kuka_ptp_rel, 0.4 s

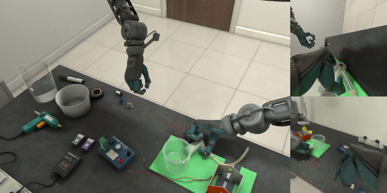R joints 3 75 -50 130 15 -32 79, 359 -205 106, -3 37 -93, 99 11 1, 2, tips 18 35 106, 18 59 108, 6 44 74, -10 40 66. L joints 59 39 -112 97 -18 -4 18, 440 29 18, 64 -25 -73, 37 93 0, 24, tips 16 -19 106, 16 -74 108, 6 -43 71, -10 -40 63. Torso joints 412. Base. Camera 902 185 740, -57 -42 -70, -53 84 -7

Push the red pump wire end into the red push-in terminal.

R: GRIP(1.8)
L: PTP_REL {A1 4.98, A2 2.31, A3 -3.23, A4 5.85, A5 2.15, A6 -2.24, A7 0.71}
L: SET_middle({middle_x 0.0, middle_y -0.1, middle_z 1.0})
L: SET_ring({ring_x 0.0, ring_y -0.1, ring_z 1.3})
